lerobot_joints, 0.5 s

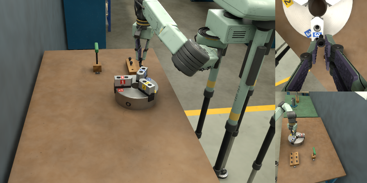R joints -59 108 58 129 56 101 -140, 520 -66 1008, 0 0 -100, 87 -50 1, 14. Torso joints 618. Base. Camera 745 1013 1544, -16 -82 -55, -99 16 5
{"j1.pos": -58.5, "j2.pos": 107.6, "j3.pos": 57.9, "j4.pos": 129.5, "j5.pos": 55.6, "j6.pos": 101.2, "j7.pos": -139.8, "grip.pos": 12, "t1.pos": 617.9, "forward.pos": 0.0, "left.pos": 0.0, "turn_left.pos": 0.0}

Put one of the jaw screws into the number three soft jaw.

{"j1.pos": -61.6, "j2.pos": 106.1, "j3.pos": 58.7, "j4.pos": 131.5, "j5.pos": 56.9, "j6.pos": 101.1, "j7.pos": -137.8, "grip.pos": 8, "t1.pos": 617.2, "forward.pos": -0.1, "left.pos": -0.1, "turn_left.pos": 0.0}
